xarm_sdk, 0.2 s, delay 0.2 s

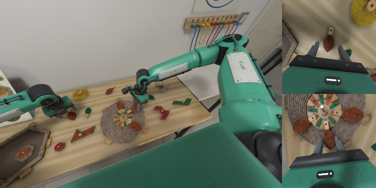R 452 -106 847, -8 24 -97, 95 31 0, 39. L 540 290 848, 22 10 -97, 41 -91 0, 66. Base. Camera 129 -25 1343, 62 -22 -75, -33 -94 0
right.set_servo_cartesian([451.5, -105.7, 846.7, 179.9, -14.4, 107.9])
right.set_gripper_position(305)
left.set_servo_cartesian([540.0, 290.0, 848.2, 179.8, -13.7, 24.5])
left.set_gripper_position(514)
base.move(0.0, 0.0, 0.0)

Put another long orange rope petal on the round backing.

right.set_servo_cartesian([451.0, -107.9, 842.4, 180.0, -14.4, 107.9])
right.set_gripper_position(289)
left.set_servo_cartesian([540.2, 289.3, 848.2, 179.8, -13.7, 24.6])
